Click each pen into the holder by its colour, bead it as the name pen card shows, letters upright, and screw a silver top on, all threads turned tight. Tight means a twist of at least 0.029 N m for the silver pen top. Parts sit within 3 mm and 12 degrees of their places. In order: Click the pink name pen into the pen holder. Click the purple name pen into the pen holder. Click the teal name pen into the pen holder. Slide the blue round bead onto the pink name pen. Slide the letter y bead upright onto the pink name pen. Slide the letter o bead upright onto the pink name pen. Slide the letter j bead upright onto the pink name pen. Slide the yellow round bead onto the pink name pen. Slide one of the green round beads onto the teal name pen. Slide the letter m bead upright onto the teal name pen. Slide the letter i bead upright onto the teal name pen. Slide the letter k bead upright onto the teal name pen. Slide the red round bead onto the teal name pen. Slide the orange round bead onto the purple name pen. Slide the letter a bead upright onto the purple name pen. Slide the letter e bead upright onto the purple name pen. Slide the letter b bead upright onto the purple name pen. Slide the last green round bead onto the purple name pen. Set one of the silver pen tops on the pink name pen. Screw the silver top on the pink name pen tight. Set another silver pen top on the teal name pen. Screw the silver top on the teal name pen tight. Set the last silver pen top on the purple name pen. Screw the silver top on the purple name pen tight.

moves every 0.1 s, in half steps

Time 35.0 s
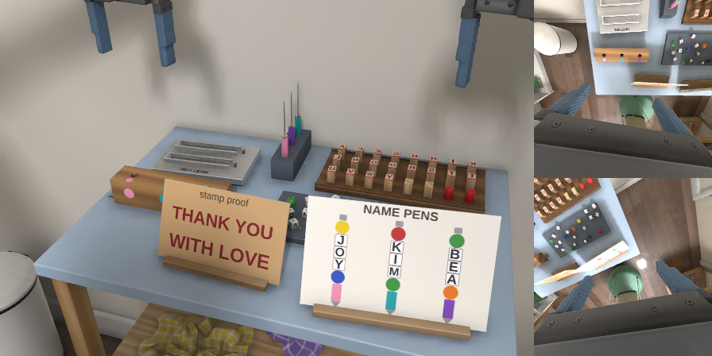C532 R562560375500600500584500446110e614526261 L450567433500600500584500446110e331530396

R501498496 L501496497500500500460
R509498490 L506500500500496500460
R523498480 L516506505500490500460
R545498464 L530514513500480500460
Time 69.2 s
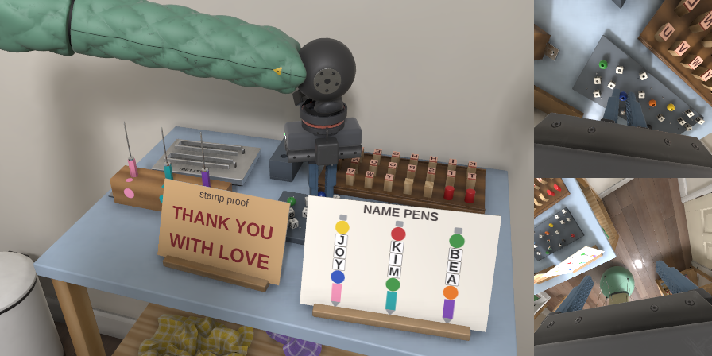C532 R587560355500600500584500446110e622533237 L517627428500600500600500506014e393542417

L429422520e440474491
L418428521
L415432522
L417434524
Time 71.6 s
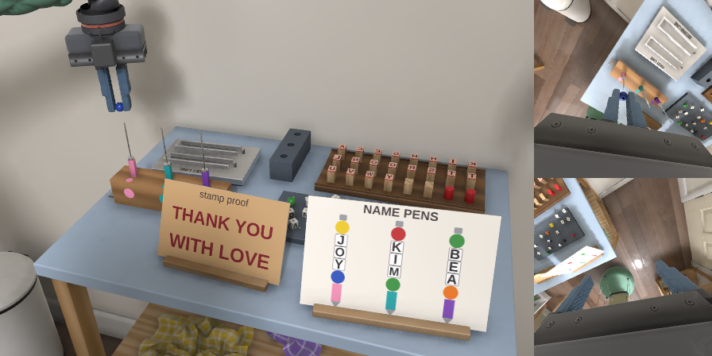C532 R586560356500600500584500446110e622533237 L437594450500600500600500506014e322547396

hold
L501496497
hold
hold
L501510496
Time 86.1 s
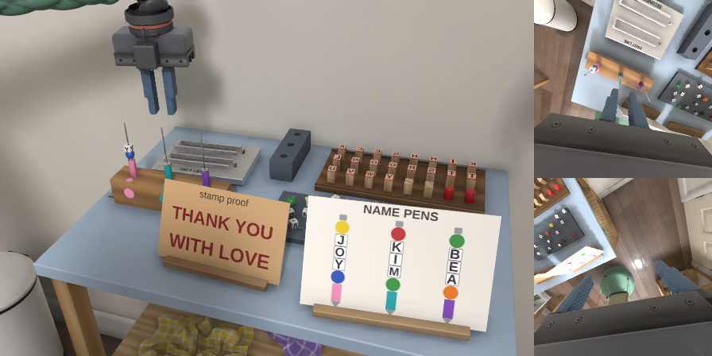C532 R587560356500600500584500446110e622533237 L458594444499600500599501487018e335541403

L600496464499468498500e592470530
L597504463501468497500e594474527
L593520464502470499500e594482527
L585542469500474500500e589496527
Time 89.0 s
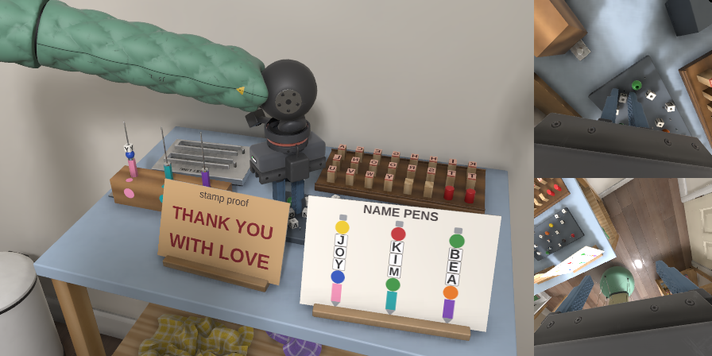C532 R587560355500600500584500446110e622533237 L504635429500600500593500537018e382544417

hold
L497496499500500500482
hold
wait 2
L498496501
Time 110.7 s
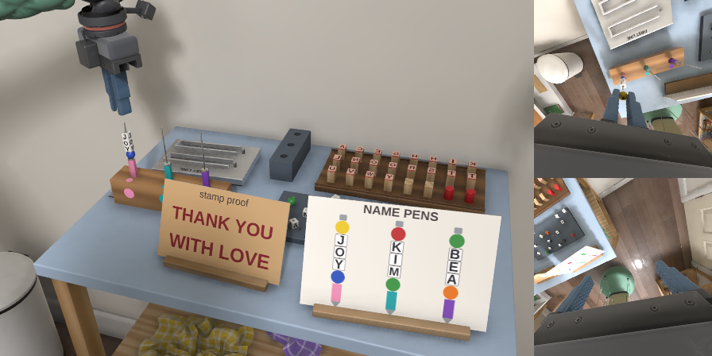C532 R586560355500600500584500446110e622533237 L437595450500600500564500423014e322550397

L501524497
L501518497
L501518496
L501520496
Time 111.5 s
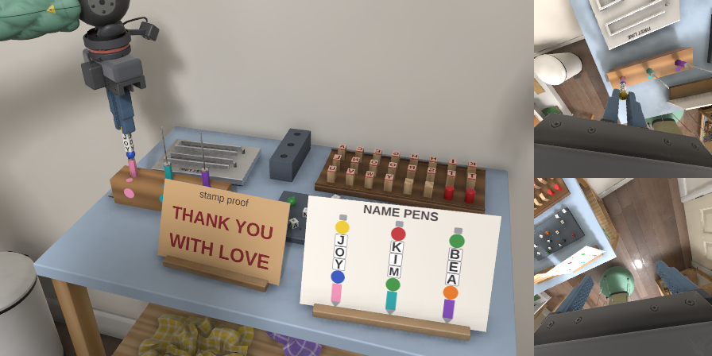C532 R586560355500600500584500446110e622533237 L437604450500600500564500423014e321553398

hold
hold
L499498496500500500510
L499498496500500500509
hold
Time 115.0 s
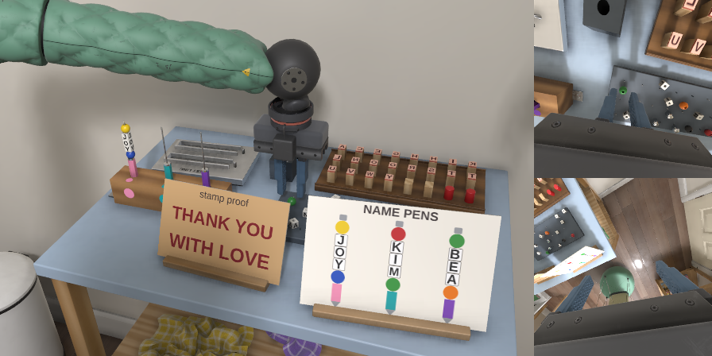C532 R587560355500600500584500446110e622533237 L505630436500600500594500465023e383546418

hold
hold
L499506498
L499516498
L497522499
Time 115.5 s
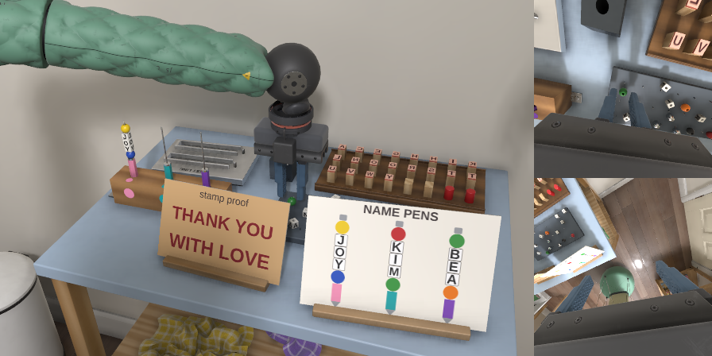C532 R587560355500600500584500446110e622533237 L505632436499600500594500465023e383548418

L497518499
L497510499
hold
hold
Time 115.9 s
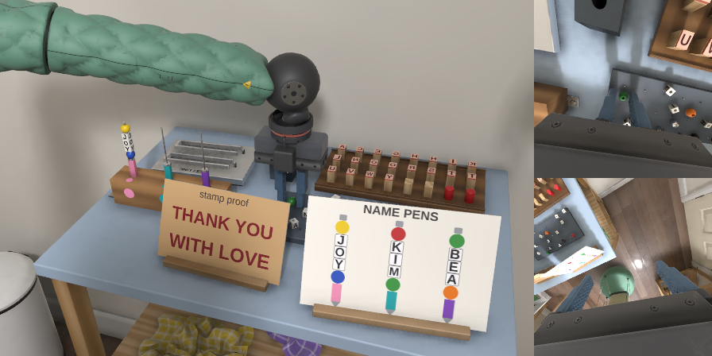C532 R587560355500600500584500446110e622533237 L505635436500600500594500465023e383549418

L497496499499500498477
hold
hold
hold
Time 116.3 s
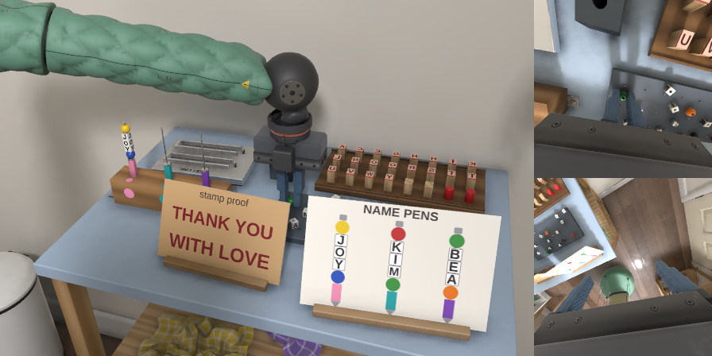C532 R587560355500600500584500446110e622533237 L505635436500600499594500465014e383549418

L499496498
L497482499e515494499
L494462500
L478438503
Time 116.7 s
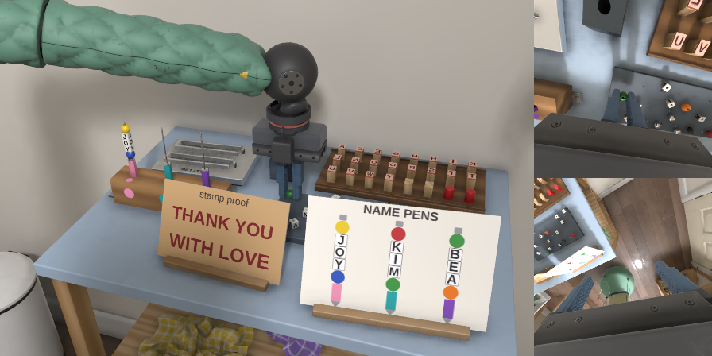C532 R587560355500600500584500446110e622533237 L505631436500600500594500465014e382547418

L460420505
L446414508e458476489
L439414508e453474486
L437418508e453480486
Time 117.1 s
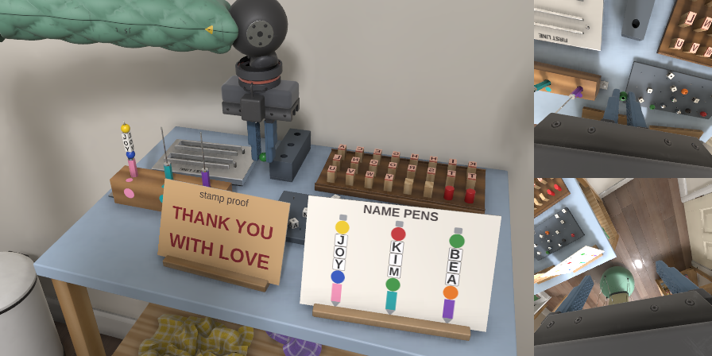C532 R586560355500600500584500446110e622533237 L493611438501600500594499465014e370540414

L436418509501500502500e452484484
L433418508e452486484
L429424509e450488483
L418444513e441498482
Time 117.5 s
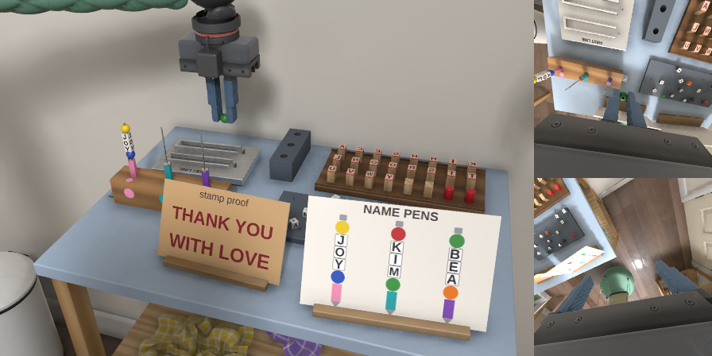C532 R586560355500600500584500446110e622533237 L477595440500600500594500465014e356536409

L409470512e435514482
L403488514e430522481
L406498515e435526482
L431504509
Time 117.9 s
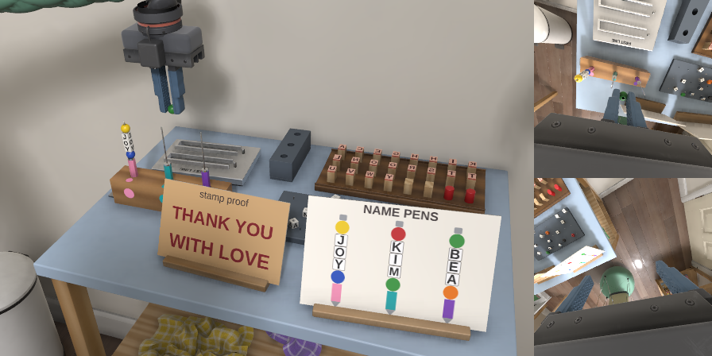C532 R586560355500600500584500446110e622533237 L457593443500600500594500465014e338540404

L457506504
L480502503
hold
hold
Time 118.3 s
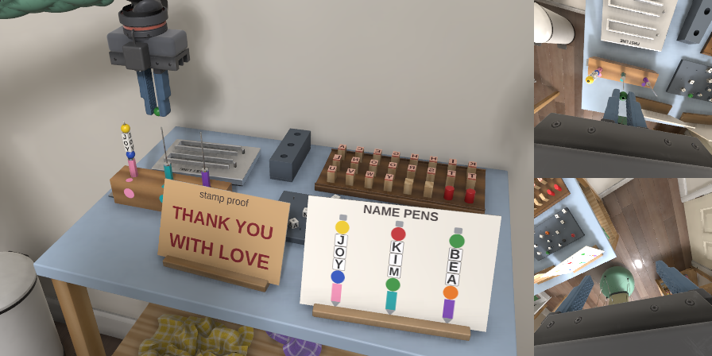C532 R586560355500600500584500446110e622533237 L453594444500600500594500465014e333543402

hold
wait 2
L501496496
L503496495
hold
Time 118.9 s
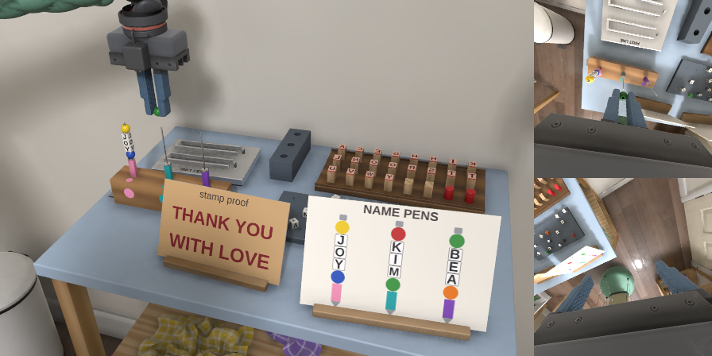C532 R586560355500600500584500446110e622533237 L453594444500600500594500465014e333543402

hold
hold
L499512496
L499524496
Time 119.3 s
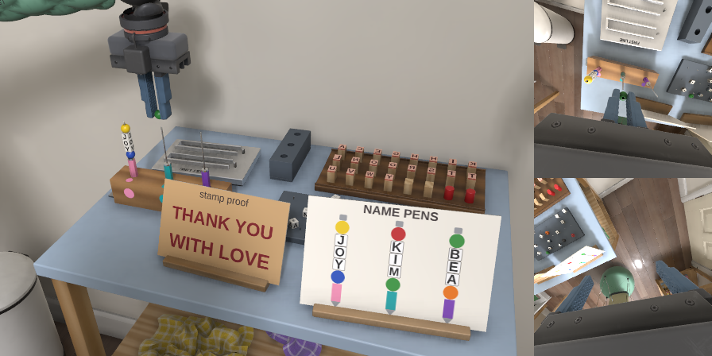C532 R586560355500600500584500446110e622533237 L453595444500600500594500465014e333543402

L501524497
L501518497
L499526498e511504507
L499536498
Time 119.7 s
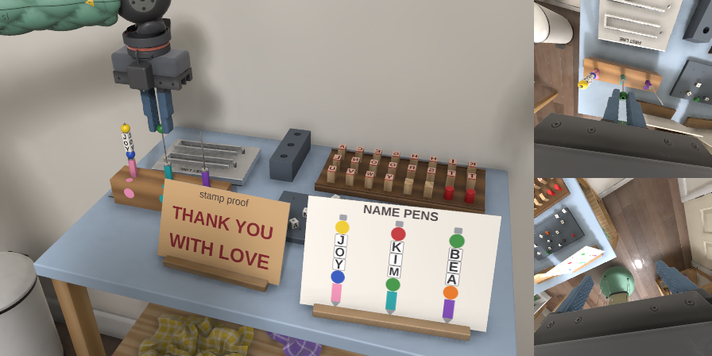C532 R586560355500600500584500446110e622533237 L453603444500600500594500465014e333545403

L501540497
L499540496
L499536496
L501530497
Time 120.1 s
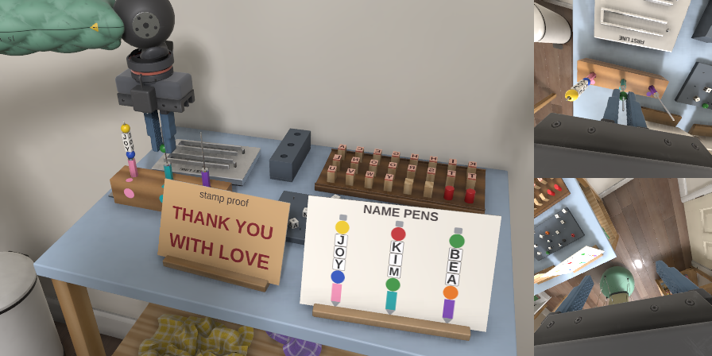C532 R586560356500600500584500446110e622533237 L453612444500600500594500465014e333548403

L501524497
L501518497
L501512496
L499506496
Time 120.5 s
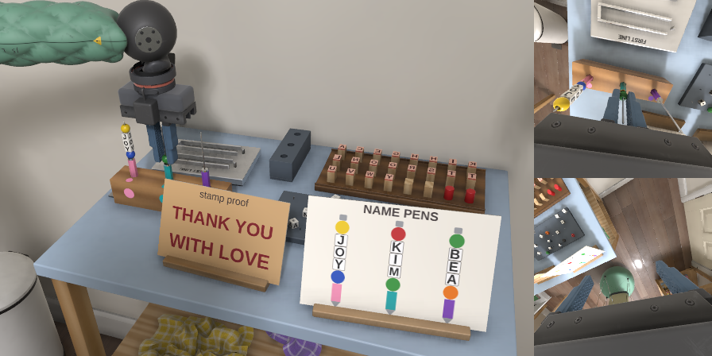C532 R586560356500600500584500446110e622533237 L453616444500600500594500465014e333550404

hold
L501498497
Le515494506
hold
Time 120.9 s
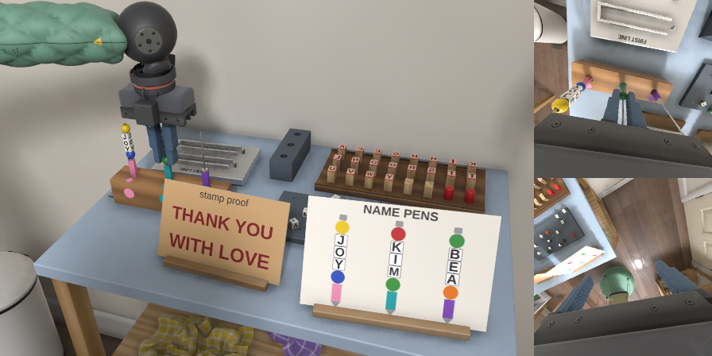C532 R586560355500600500584500446110e622533237 L453616444500600500594500465014e333550404

hold
L499496496500500500510
L499496496500500500506
L501496497
hold
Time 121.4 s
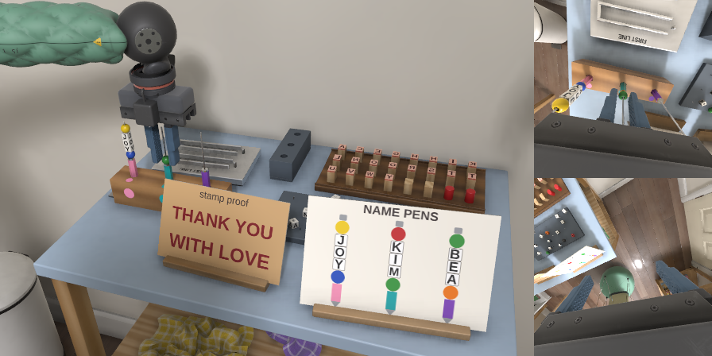C532 R586560355500600500584500446110e622533237 L453616444500600500594500465021e333550404

L501494497
L499478498
L499454498
L501424497
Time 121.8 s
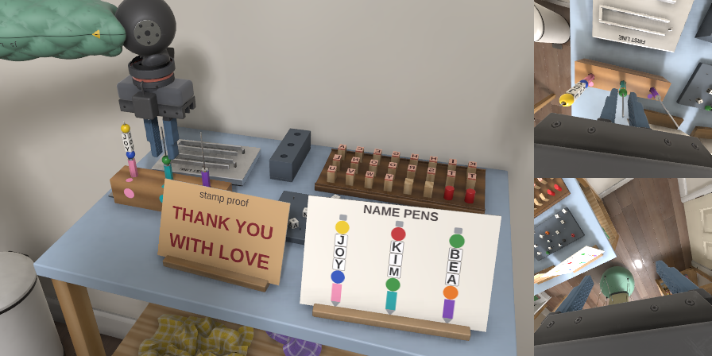C532 R586560356500600500584500446110e622533237 L453612444500600500594500465020e333549404

L507402496e516464499
L519392494e530456502
L535402490500502500500e545456508
L566438484500504500500e570462519
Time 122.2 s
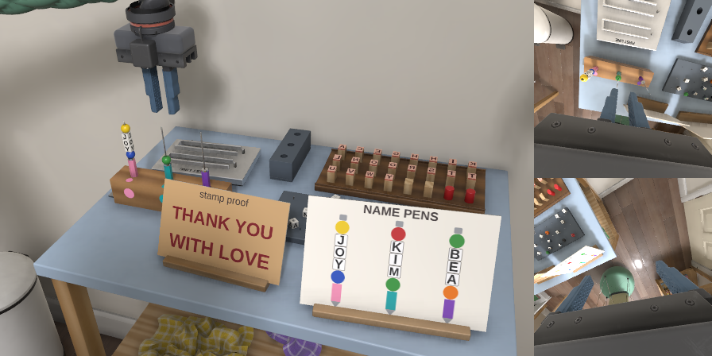C532 R586560355500600500584500446110e622533237 L457591443500600500593500464020e337540403

L594476479500504500500e594468527
L607498474500504500500e603476530
L607506474500506500500e607482529
L603522474500506500500e606490527
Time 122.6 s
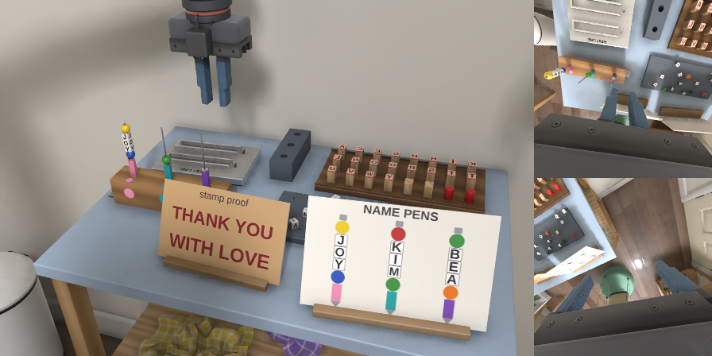C532 R587560356500600500584500446110e622533237 L477589439500600500592500462020e357533408

L598532477502504499500e603498524
L598538478502504499500e605508524
L596538478499504498500e604510520
L598542477499506498500
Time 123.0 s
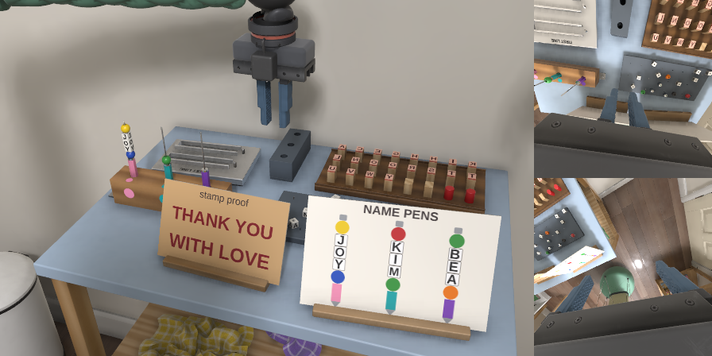C532 R587560355500600500584500446110e622533237 L502598434500600500591500458020e377533413

L598540477502506499500
L596540478502504499500
L598540477499504498500e609522505
L594538479499504498500
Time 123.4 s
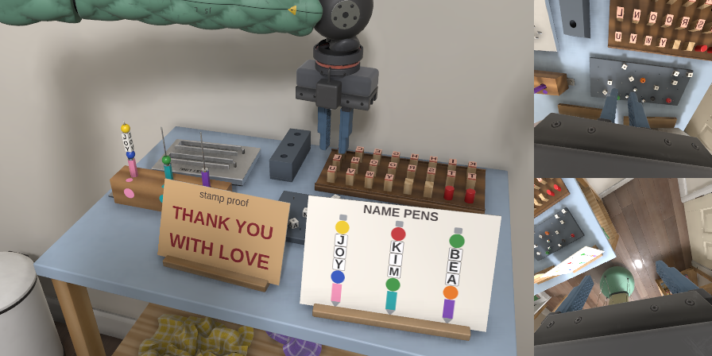C532 R587560355500600500584500446110e622533237 L524607430500600500589500455020e399536415

L596540478502506499500
L594538479502506499500
L594542479499504498500e611536490
L588550481499504498500
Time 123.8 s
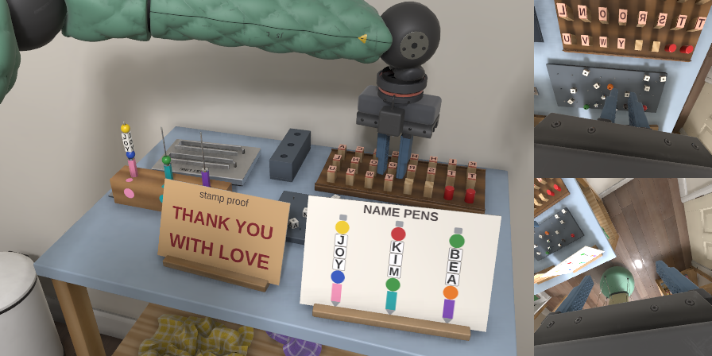C532 R587560355500600500584500446110e622533237 L547617425499600499587500451020e422541414

L573554484501504497500
L547552488
L518540496
L502520499
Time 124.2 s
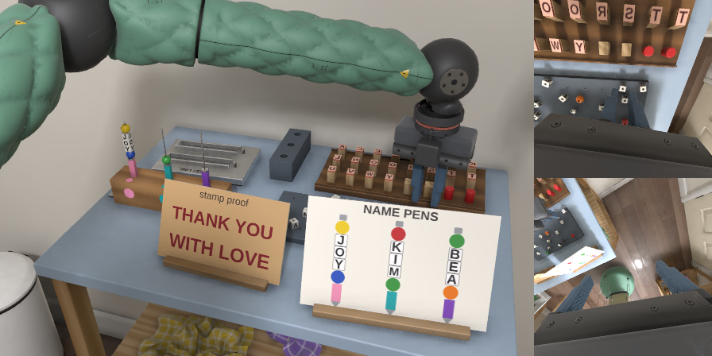C532 R587560355500600500584500446110e622533237 L558628423500600500586500450020e433548412

hold
L497496499
hold
hold
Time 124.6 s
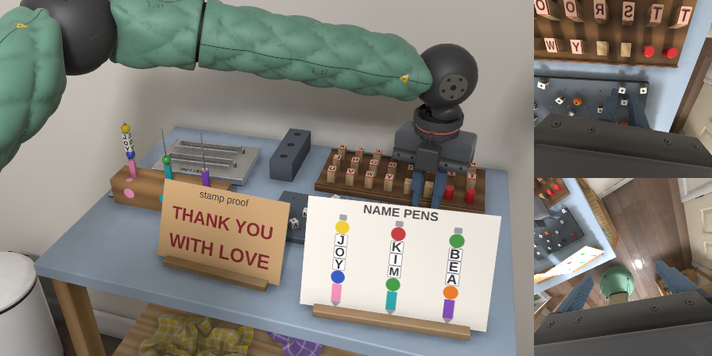C532 R587560355500600500584500446110e622533237 L558629423500600500586500450020e434548413

hold
L496496501
L494496502
hold
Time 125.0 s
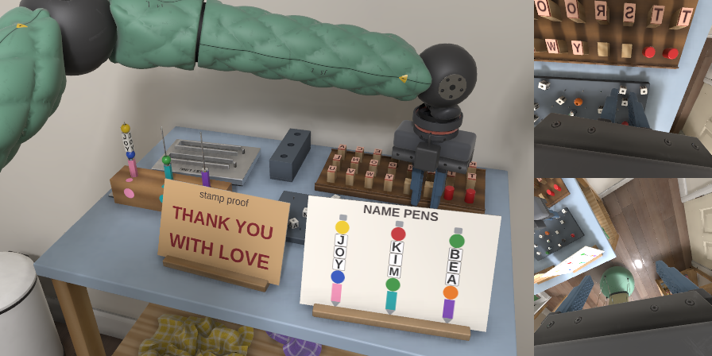C532 R587560355500600500584500446110e622533237 L558629423500600500586500450020e433548413

hold
hold
L498508501
L498518501500502500500
L497520499
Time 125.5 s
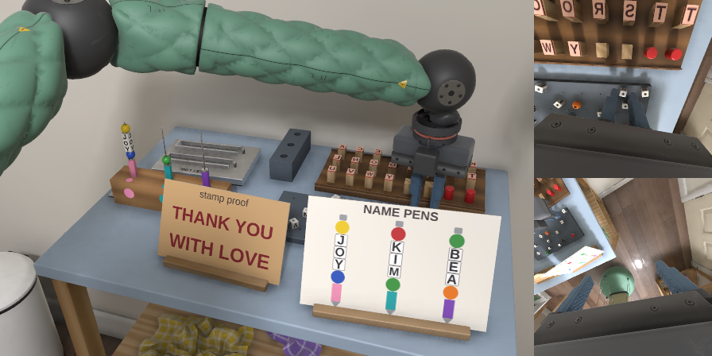C532 R587560355500600500584500446110e622533237 L558632424500600500586500449020e434550413

L497518499500500500500
L497510499
hold
hold
L497496499500500500481
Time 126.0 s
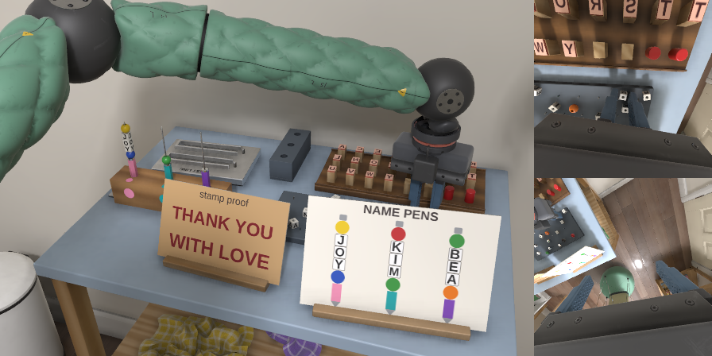C532 R587560355500600500584500446110e622533237 L558635423500600500586500449020e434551413

hold
hold
hold
hold
hold
